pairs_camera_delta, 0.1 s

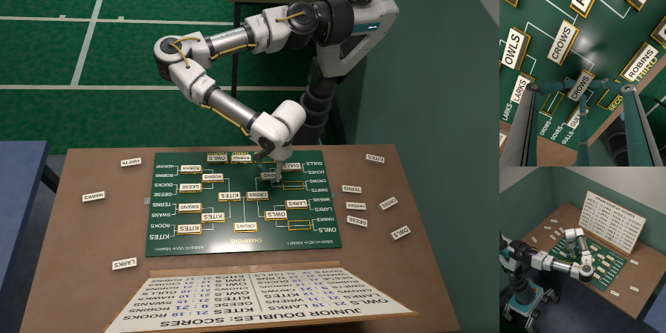R 74 24 1049, -8 51 86, -9 -86 50, 28, tips 0 -23 200, 16 10 199, -16 10 199. Base. Camera 1743, 8 -50 -87

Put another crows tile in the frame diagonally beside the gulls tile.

position x=+0 y=+0 z=+0 grip=+2 thumb thumb_x=+0 thumb_y=-1 thumb_z=+0 index index_x=+2 index_y=+1 index_z=+0 middle middle_x=-1 middle_y=+1 middle_z=+0 | base forward=+0 left=+0 turn_left=+0.0
